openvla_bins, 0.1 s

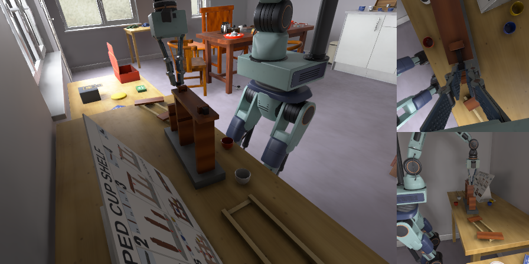R -68 -166 669, 12 91 39, -92 25 -30, 12. Base. Camera 459, -5 -84 -54

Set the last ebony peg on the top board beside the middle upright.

128 128 127 128 128 128 0 128 128 128
